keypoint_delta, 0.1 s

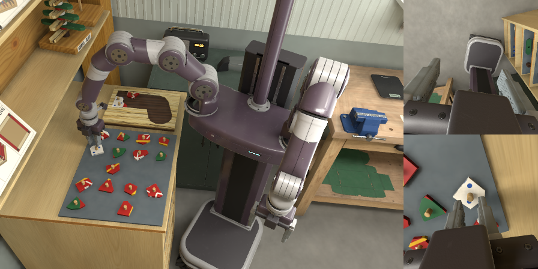R -368 1059 950, -1 100 0, -96 -1 27, 25. L 263 892 490, 0 100 0, -89 0 45, 94. Base. Camera 1127, 5 72 69, 100 -7 0

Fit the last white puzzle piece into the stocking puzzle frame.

R499501501502499499501500498 L500500500501500500501500500 B500500500
